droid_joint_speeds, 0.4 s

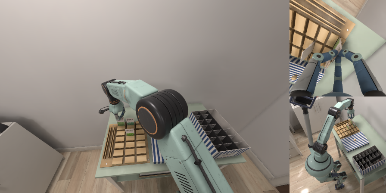R joints -35 38 65 -7 68 37, 494 344 86, 0 0 -100, 100 -1 0, 0, tips 0 -8 147, 6 5 147, -6 5 147. Torso joints 189. Base. Camera 63 203 622, 77 -6 -64, -8 -100 0

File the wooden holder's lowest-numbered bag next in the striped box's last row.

[-0.02, -0.17, -0.34, 0.01, 0.50, -0.04, 1.00, 0.000, 0.004, -0.003, -0.002, -0.004, 0.000, 0.005, -0.003, -0.004, 0.000, 0.000, 0.000, 0.000]
